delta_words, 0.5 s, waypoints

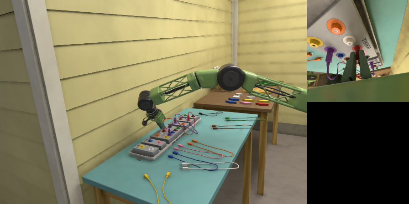R 20 523 1301, 37 87 33, -67 0 74, 11. Base. Camera 1400, -2 26 97, 100 8 0

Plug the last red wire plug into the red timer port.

R down 18 tipaway 0 close 11 B500500500
